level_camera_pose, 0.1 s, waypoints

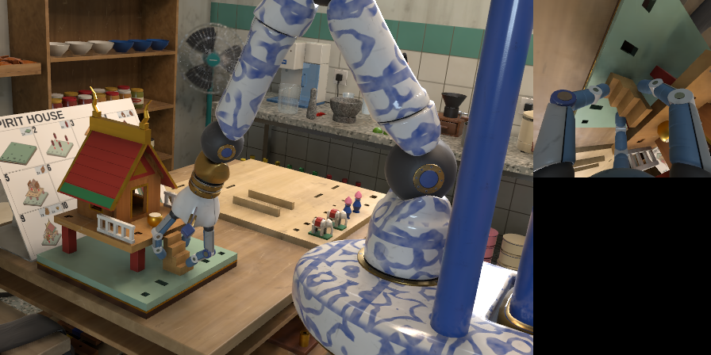R -128 486 1017, -28 94 20, -79 -35 51, 50, tips 0 -29 145, 31 15 146, -32 16 146. Base. Camera 555, 2 30 95, 100 -8 0
R468622504472594520421465551050t500500500i500500500m500500500 B500500500

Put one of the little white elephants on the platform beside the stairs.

R468622504472594520421465551056t500495501i501502500m500502501 B500501500
